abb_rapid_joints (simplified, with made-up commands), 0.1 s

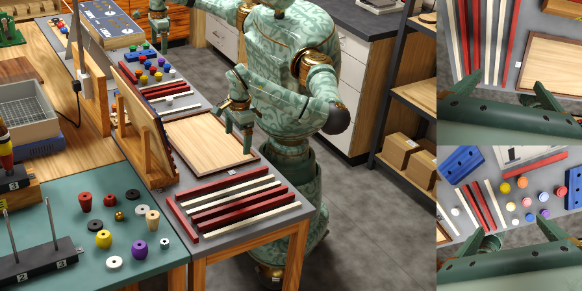R joints 102 69 -70 115 151 -138 99, 438 -344 160, 0 0 -100, 0 -100 0, 110. L joints 101 72 -71 112 151 -139 95, 439 371 157, -2 -1 -100, 1 -100 1, 110. Torso joints 247. Base. Camera 1092 1594 1101, -36 -74 -57, -91 41 3
T_ROB_R: MoveAbsJ [101.6,69.1,-69.9,114.6,151.0,-137.9,99.3], v10, fine, tool0;
T_ROB_R: g_MoveTo 110.0;
T_ROB_L: MoveAbsJ [101.5,71.8,-70.6,111.6,151.1,-138.7,94.5], v10, fine, tool0;
T_ROB_L: g_MoveTo 110.0;
Set_torso [247.3];
Set_base [0.0,0.0,0.0];

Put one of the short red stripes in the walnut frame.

T_ROB_R: MoveAbsJ [101.5,69.3,-69.8,114.6,150.9,-137.9,99.1], v400, fine, tool0;
T_ROB_L: MoveAbsJ [101.7,71.7,-70.7,111.8,151.2,-138.7,94.9], v400, fine, tool0;
Set_base [15.1,51.9,1.4];
